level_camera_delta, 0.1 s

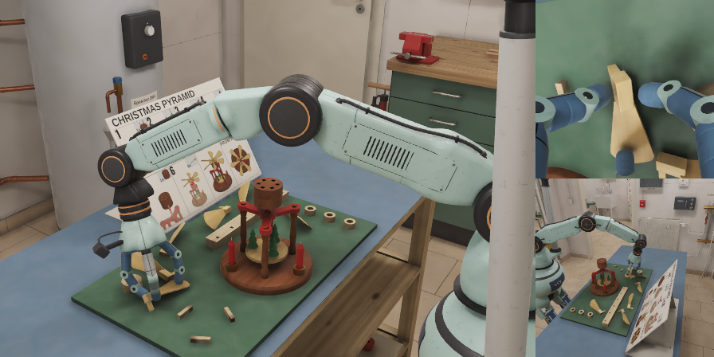R -209 699 925, 20 94 -26, -30 31 90, 52, tips 0 -21 147, 18 10 147, -52 30 147. Base. Camera 738, 1 44 90, 100 -2 0

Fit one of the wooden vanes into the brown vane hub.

R500500500500500500494t500505501i497498500m500500500 B500500500
